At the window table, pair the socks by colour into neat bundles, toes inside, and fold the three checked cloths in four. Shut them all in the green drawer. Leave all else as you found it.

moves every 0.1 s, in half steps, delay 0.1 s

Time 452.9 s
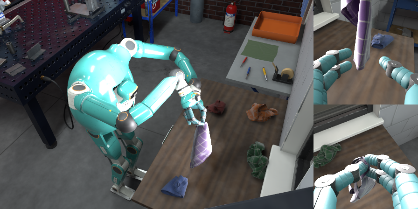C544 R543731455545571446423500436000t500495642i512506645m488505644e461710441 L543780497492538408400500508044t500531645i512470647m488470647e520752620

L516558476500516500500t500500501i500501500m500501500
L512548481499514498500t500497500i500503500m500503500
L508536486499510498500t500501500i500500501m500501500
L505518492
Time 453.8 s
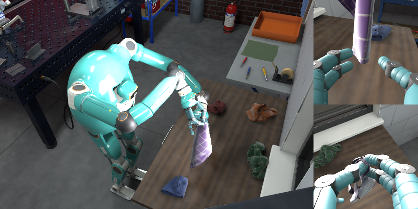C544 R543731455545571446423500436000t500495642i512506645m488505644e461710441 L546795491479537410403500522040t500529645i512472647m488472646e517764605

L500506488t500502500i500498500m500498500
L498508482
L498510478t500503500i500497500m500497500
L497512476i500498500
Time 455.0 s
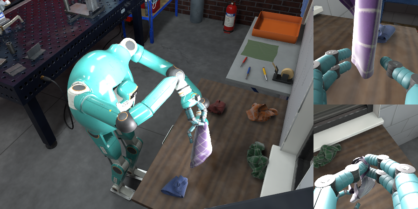C544 R543731455545571446423500436000t500495642i512506645m488505644e461710441 L545800481479537410403500523046t500532645i512469647m488469646e516766594

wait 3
Lt500498500i500502500m500503500
Lt500495499i500504499
Lt500498500i500502500
Lt500494499i500505499m500505499
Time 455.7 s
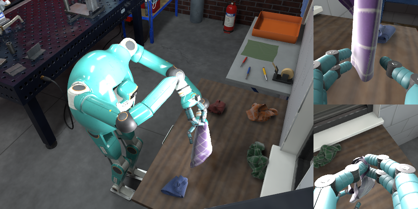C544 R543731455545571446423500436000t500495642i512506645m488505644e461710441 L545800480479537410403500522043t500530645i512470647m488471646e516766594

Lt500498500i500503500m500503500
Lt500494499i500504499m500505499
Lt500499501i500502501m500502501
Lt500497500i500502500m500502500
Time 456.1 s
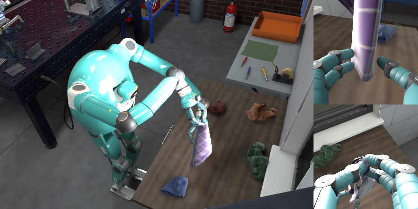C544 R543731455545571446423500436000t500495642i512506645m488505644e461710441 L545800480479537410403500522035t500526645i512474646m488475646e516766594

Lt500490497i500509498m500508498
Lt500497500i500502500m500503500
Lt500495499i500504499m500505499
Lt500497500i500503500m500503500
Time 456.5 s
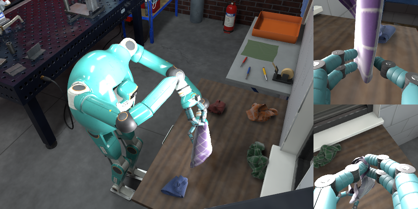C544 R543731455545571446423500436000t500495642i512506645m488505644e461710441 L545800480479537410403500522022t500519643i512480645m488480645e516766594

Lm500504499
Lt500495499i500505499m500504499
Lt500495499i500505499m500505499
Lt500491497i500508498m500508498
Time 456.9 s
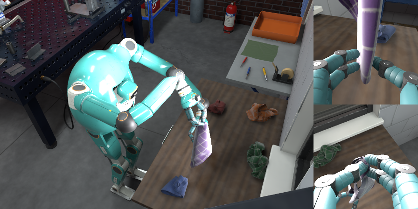C544 R543731455545571446423500436000t500495642i512506645m488505644e461710441 L545800480479537410403500522016t500516643i512483645m488483645e516766594

Lt500489496i500509498m500509498
Lt500487494i500511496m500511496
Lt500488495i500511496m500511496
Li500509497
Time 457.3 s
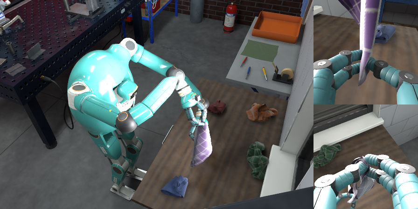C544 R543731455545571446423500436000t500495642i512506645m488505644e461710441 L545800480479537410403500522000t500506640i512491643m488491643e516766594

Lt500490496i500510497m500510497
Lt500488495i500511496m500512496
Lt500487494i500512495m500513495
Li500513495
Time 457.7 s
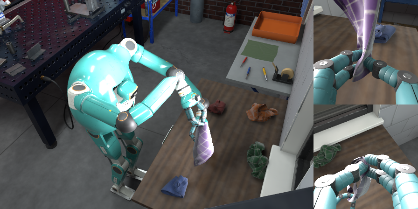C544 R543731455545571446423500436000t500495642i512506645m488505644e461710441 L545800480479537410403500522000t500505641i512492644m488492644e516766594

Lt500486493m500514494
hold
Li500514494
hold
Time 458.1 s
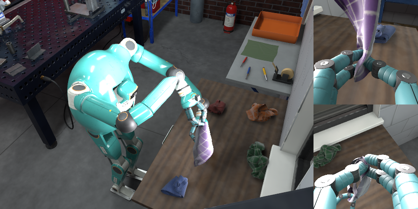C544 R543731455545571446423500436000t500495642i512506645m488505644e461710441 L545800480479537410403500522000t500505641i512492645m488492645e516766594

Lt500485492m500515493
hold
hold
Li500515493
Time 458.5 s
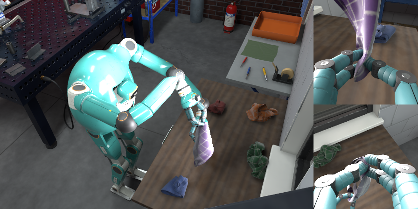C544 R543731455545571446423500436000t500495642i512506645m488505644e461710441 L545800480479537410403500522000t500505642i512492645m488492645e516766594

hold
R497500499 L499498503503500501500
R491502501504498502500 L498492513506502499500
R483504503506496506500 L498484524510502496500
R475506506509494506500 L496476540514504496500
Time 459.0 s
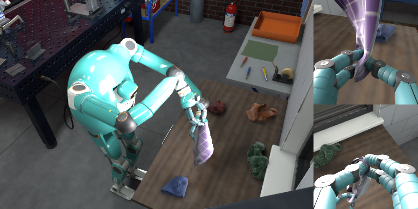C544 R542732455545571447424500435000t500495642i512506645m488505644e461710440 L545799481479539410403500523000t500505642i512492645m488492645e517764595

R469506507510492508500 L494468548518504496500
R466508506511492510500 L494466551520504495500
R466508506512492512500 L494466551520506495500
R466508506512492512500 L494468551520506495500e521440539
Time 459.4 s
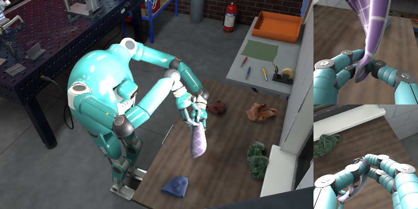C544 R536733456543577454427500431000t500495642i512506645m488505644e458712436 L544793491479551416403501525000t500505642i512492645m488492645e522755605

R466510506512492512500 L494468551520506495500
R466516506512492512500 L492470549522506494500
R464524506510492513500 L488474545524506493500
R461534505510492513500 L484480543525504492500
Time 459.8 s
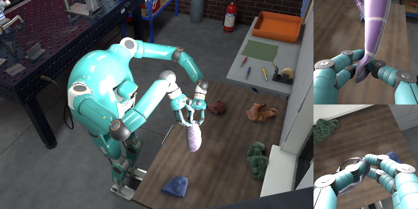C544 R528736458539585464432500427000t500495642i512506645m488505644e454714433 L542787502478564426404500529000t500505642i512492645m488492645e525743613

R460542503510494513500e476518480 L482484539526504489500
R461544505511494514500e469502477 L482484539526506489500
R461544505511492514500e470502478 L482482539527506491500
R461546505511492514500 L480484540527506491500
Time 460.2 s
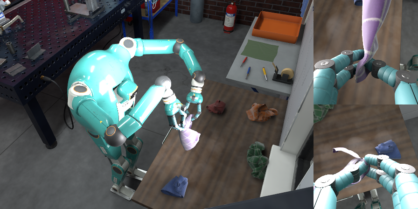C544 R519744459532590472436499423000t500495642i512506645m488505644e449717428 L538783511481578440405502532000t500505642i512492645m488492645e526731617

R461544505511492514500 L480484540527504491500
R461542505513492513500e472512482 L482484539527504491500
R461542505510492513500e469498479 L480486536524506490500
R459542509510490513500e473504483 L475490532523504491500
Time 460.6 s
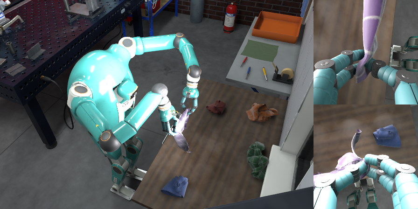C544 R510754461524595482441500419000t500495642i512506645m488505644e443720424 L534779521485590458407501536000t500505642i512492645m488492645e527722618

R459540513507490512500e477514486 L472492527521504492500
R459538513507490512500 L469492522517504494500
R457538514507490512500 L468494520517504494500
R457540514507490512500 L468494520517502494500
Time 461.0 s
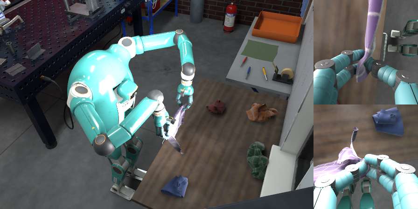C544 R501763463517598489447499415000t500495642i512506645m488505644e438722420 L528778527490596473408501539000t500505642i512492645m488492645e527717617

R457538514506490510500 L466496521517502494500
R457538514506490510500 L469496522517504494500
R460536515506490510500 L470494520515504493500
R469530510505492509500 L477494516513502494500
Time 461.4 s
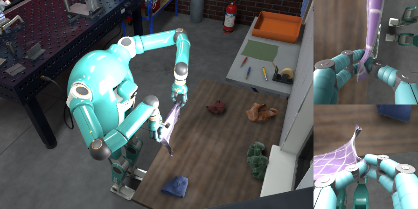C544 R491771467509599495454500411000t500494642i512506645m488505644e433727418 L521777532494599485409500541000t500505642i512492645m488492645e527713614

R478520506504494507500 L484498512510502496500
R489510505 L491500505
Ri500486493
hold
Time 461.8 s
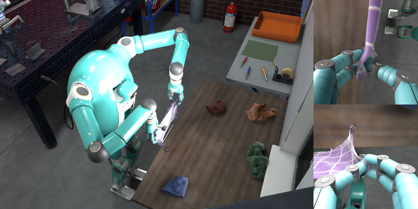C544 R486776468505600498458500409000t500494642i512506645m488505644e431729418 L517776534497600492409501542000t500505642i512492645m488492645e528711613

hold
Rm500487494
E500503
E505521
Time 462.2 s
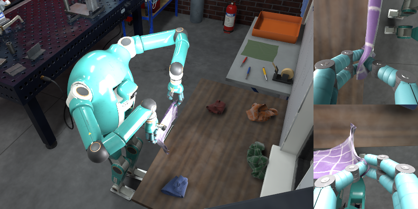C544 R486776469505600498458500409000t500494642i512506645m488505644e431729418 L517776534497600492409500543000t500505642i512492645m488492645e528711613

E512548
E518574
E520582
E517567
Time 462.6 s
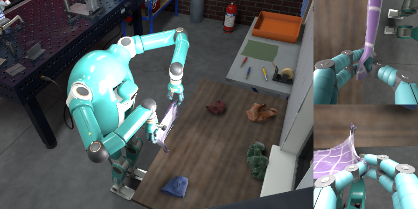C544 R486776469505600498458500409000t500494642i512506645m488505644e431729418 L517776534497600492409500542000t500505642i512492645m488492645e528711613

hold
hold
hold
hold
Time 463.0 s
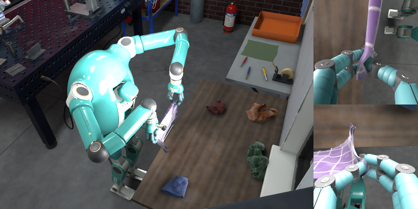C544 R486776469505600498458500409000t500494642i512506645m488505644e431729418 L517776534497600492409500542000t500505642i512492645m488492645e528711613

hold
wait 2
R489504501 L488504503502500499500
R477508502501500502500 L476508505504500498500
R461512503502502504500 L463510507504500498500
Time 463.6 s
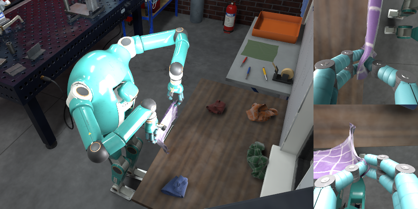C544 R485776469505600498458500409000t500494642i512506645m488505644e431730417 L516776534497600492409500542000t500505642i512492645m488492645e528711612

R452514506 L452512507505500497500
R448516507502502504500 L449516509505500497500e503496479
R447516506502502504500 L449516509505500497500e502498477
R453514505502502504500 L454514506505500497500e502502477
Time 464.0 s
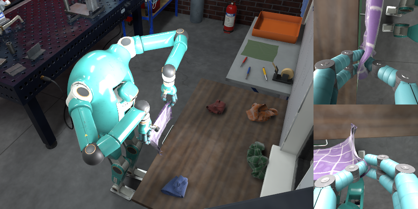C544 R476779470503600499456500410000t500494642i512506645m488505644e425731415 L506779536498600496409500542000t500505642i512492645m488492645e528711609

R461512507e482550504 L459512507505500497500
R465516506502502504500e485604519 L465516506
R473532500e477578513 L476530501503500501500
R484542494e475518499 L486542498
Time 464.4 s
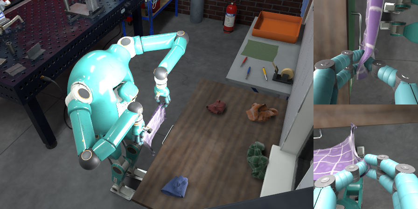C544 R466782471500600500455500411000t500494642i512506645m488505644e420742416 L497782537500600499409500542000t500505642i512492645m488492645e529713604

R490552494e477498493 L492554497
R493554495e479508497 L496556495
R495554494e479518501 L496554495
R497554495e482522504 L496552495
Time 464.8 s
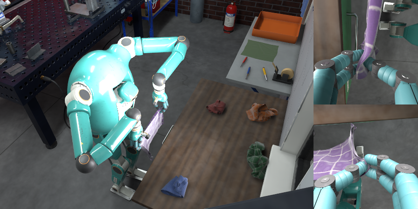C544 R464793470500600500455500411000t500494642i512506645m488505644e415745415 L495792536500600500409500542000t500505642i512492645m488492645e529719600

R505540496 L505540496
R512528497 L515528499
R520518499 L522518500
R524510499 L527510500
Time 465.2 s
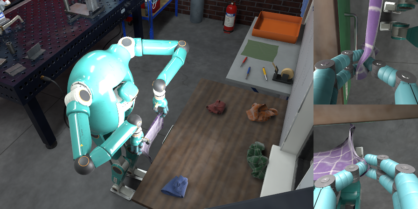C544 R465802469500600500455500411000t500494642i512506645m488505644e413749416 L495801535500600500410500543000t500505642i512492645m488492645e529725599

R527506500 L527506500
R527506500 L527506500
R526506499 L527506500
R528504498 L527506500
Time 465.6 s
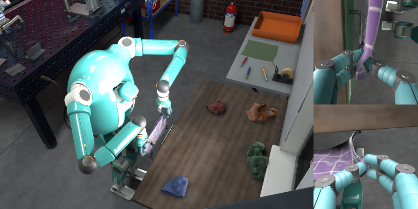C544 R470804470500600500455500411000t500494642i512506645m488505644e417751418 L501803535500600500409500542000t500505642i512492645m488492645e529725602

R527504500 L527506500
R527506500 L527506500
R526506499 L527504500
R526504499 L525504501
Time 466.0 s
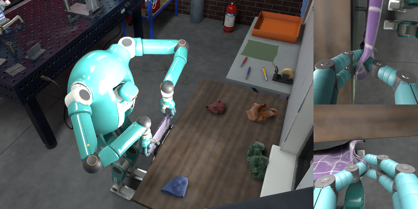C544 R476805470500600500455500411000t500494642i512506645m488505644e421752420 L507804535500600500409500542000t500505642i512492645m488492645e529725603

R527504500 L527506500
R525504501 L525506501
R518504500 L521504501
R513502498 L513502500
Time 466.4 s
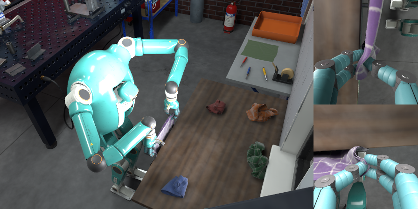C544 R481806470500600500455500411000t500494642i512506645m488505644e425753422 L512806536500600500410500543000t500505642i512492645m488492645e529726605

L506500499
hold
hold
hold
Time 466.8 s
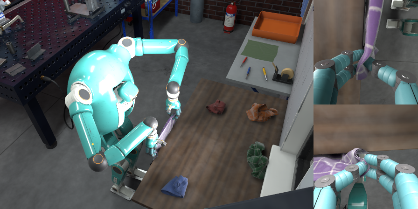C544 R483806470500600500455500411000t500494642i512506645m488505644e426754422 L514806535500600500409500543000t500505642i512492645m488492645e529726605

hold
hold
R500500500
hold
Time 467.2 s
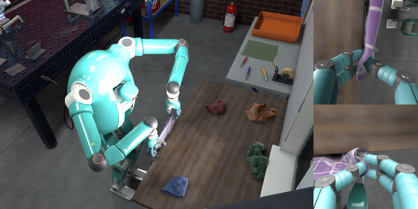C544 R483806470500600500455500411000t500494642i512506645m488505644e426754422 L514806535500600500409500543000t500505642i512492645m488492645e529726605

hold
hold
hold
hold
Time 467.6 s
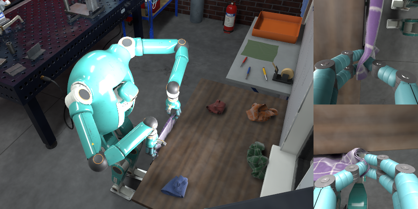C544 R483806470500600500455500411000t500494642i512506645m488505644e426754422 L514806535500600500410500543000t500505642i512492645m488492645e529726605

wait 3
R505502497 L505504497
R511506495 L511506495
R517510490 L516510492
R521514488 L523512489
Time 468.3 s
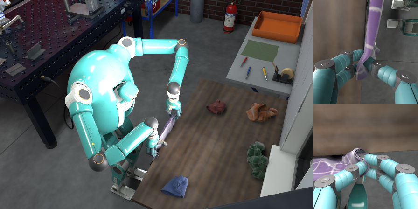C544 R484807469500600500455500411000t500494642i512506645m488505644e427754422 L515807535500600500409500543000t500505642i512492645m488492645e529726605

R523514489 L525514488
R525514488 L524514491
R525514488500500500500 L524514491
R523514489 L523514489
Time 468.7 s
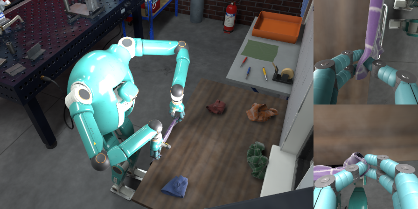C544 R489810467500600500455500411000t500494642i512506645m488505644e429755424 L520809533500600500409500543000t500505642i512492645m488492645e529728603

R523512489 L523514489
R523512489 L523512489
R523510487 L523510489
R521510488 L522510490
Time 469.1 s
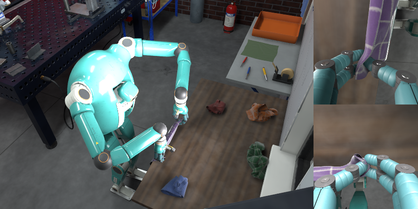C544 R495813465500600500455500411000t500494642i512506645m488505644e431755425 L525812530500600500410500543000t500505642i512492645m488492645e529730600

R522510490 L522512490
R522510490 L522510490
R522510490 L522510490
R522510490 L522510490
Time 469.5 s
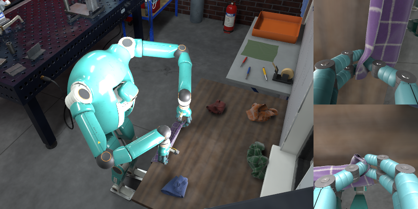C544 R499815462500600500455500411000t500494642i512506645m488505644e434756427 L530815528500600500410500543000t500505642i512492645m488492645e529731598

R522510490 L522510490
R520510490 L522510490
R515508490e511494504 L516508492
R513506494 L513506494
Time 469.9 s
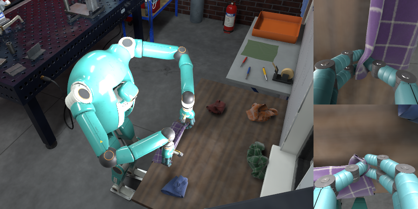C544 R504817460500600500455500411000t500494642i512506645m488505644e437756429 L535817526500600500410500543000t500505642i512492645m488492645e528733595

R507502497
hold
hold
hold
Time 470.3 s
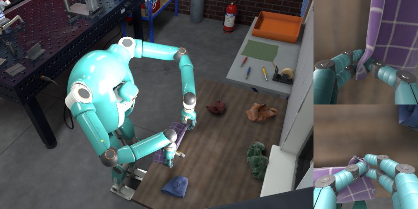C544 R506818459500600500455500411000t500494642i512506645m488505644e438755429 L536818525500600500410500543000t500505642i512492645m488492645e528734594

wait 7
R499502498500506500500
R499502498500514500500 L501502502
R501502497500522500500 L500504500
R501502497500528500500 L500504500
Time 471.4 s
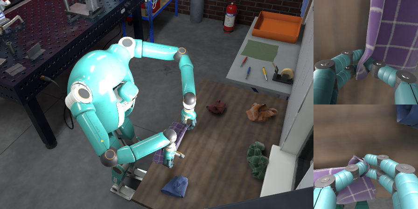C544 R506818459500600500450500413000t500494642i512506645m488505644e437756429 L536818525500600500410500543000t500505642i512492645m488492645e528734594

R501504497500530500500 L502504499
R501504497500526500500
R498502496500516500500t500511495i500490496m500492497 L502502499t500490496i500511496m500511496
R497498495t500499500i500500499m500502500 L504500498t500501501i500501500m500501500
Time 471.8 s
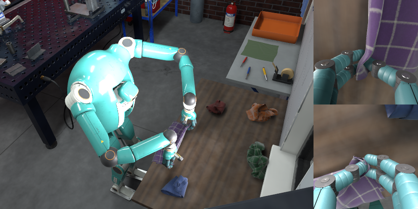C544 R506819459500600500433500426000t500494642i512506645m488504644e437757430 L537819525500600500410500543000t500505642i512492645m488492645e528734594

R497498495t500492502i500507501m500509502 L505500497t500509503i500495501m500495501
R497500495500502500500t500490503i500508502m500510503 L507500497t500512503i500493501m500493501
R496500495t500488503i500510502m500512502 L505500497t500513503i500491501m500491501
R496498495t500493501m500507501 L504498498t500507502i500495501m500494501
